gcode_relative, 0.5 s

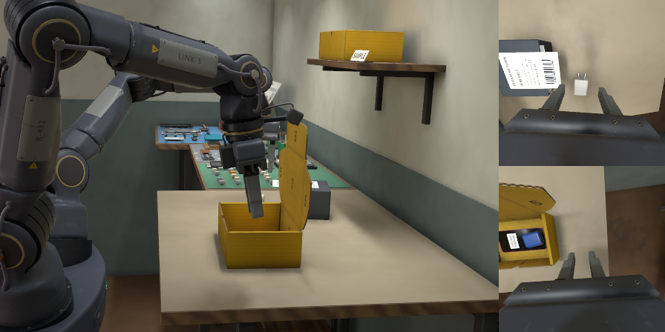R 447 -170 142, 17 -1 -98, -2 -100 0, 26. L 531 355 109, 0 -1 -100, -96 28 0, 64. Base. Camera 287 -1143 404, 15 97 -19, 99 -14 3

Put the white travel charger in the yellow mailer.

T1 G91 G1 X0.2 Y0.4 Z0.0
T2 G91 G1 X9.7 Y22.8 Z-28.0
